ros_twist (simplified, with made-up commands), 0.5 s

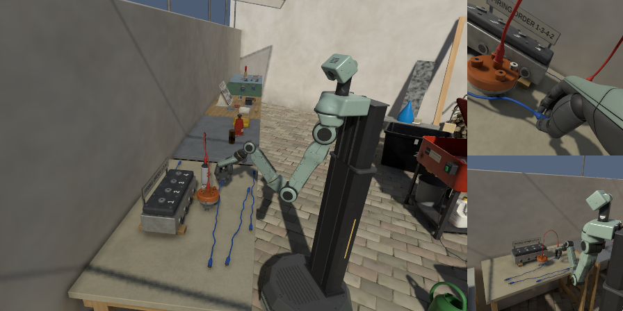R 536 -259 77, 14 6 -99, 90 -42 10, 10, tips 20 39 149, 31 68 150, 9 67 150, -14 51 68. Base. Camera 887 1122 870, -26 -88 -40, -96 27 4

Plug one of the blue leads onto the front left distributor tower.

twist: {linear: {x: 0.003, y: 0.052, z: 0.090}, angular: {x: 0.26, y: -0.51, z: -0.39}}
gripper: {position: 0.000}
thumb: {thumb_x: 0.000, thumb_y: 0.000, thumb_z: 0.000}
index: {index_x: 0.000, index_y: 0.000, index_z: 0.000}
middle: {middle_x: 0.000, middle_y: 0.000, middle_z: 0.000}
ring: {ring_x: 0.000, ring_y: 0.000, ring_z: 0.000}
cmd_vel: {linear: {x: 0.000, y: 0.000}, angular: {z: 0.000}}
